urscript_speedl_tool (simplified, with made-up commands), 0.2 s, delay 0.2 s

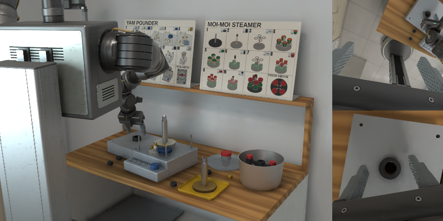R -156 607 1804, 17 87 46, 94 0 -35, 70. L -414 113 1836, 0 100 0, 92 0 -39, 110. Camera 703, -1 27 96, 100 3 0

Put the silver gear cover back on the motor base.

right: speedl(in_tool([-0.013, 0.002, 0.026, -0.01, 0.05, 0.00]), a=5)
right: rq_move(186)
left: speedl(in_tool([0.000, 0.000, 0.000, 0.00, 0.00, 0.00]), a=5)
left: rq_move(0)
